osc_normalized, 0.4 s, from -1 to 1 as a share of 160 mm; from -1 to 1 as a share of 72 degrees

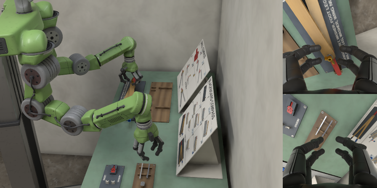R 466 -365 123, 12 7 -99, 94 31 14, 29, tips 18 -23 147, 18 22 147, -18 22 147, -18 -23 147. L 485 365 49, 0 0 -100, -76 65 0, 40, tips 18 28 131, 18 -28 131, -18 -28 131, -18 27 130. Base. Camera 292 -1435 1035, 12 85 -51, 99 -16 -4

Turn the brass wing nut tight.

[0.000, 0.000, 0.000, 0.000, 0.000, 0.000, 0.54, 0.000, 0.000, 0.000, 0.000, 0.000, 0.000, 0.000, 0.000, 0.000, 0.000, 0.000, 0.000, 0.089, -0.019, 0.001, -0.004, 0.003, 0.664, 0.37, 0.000, 0.000, 0.000, 0.000, 0.000, 0.000, 0.000, 0.000, 0.000, 0.000, 0.000, 0.000, 0.000, 0.000, 0.000]
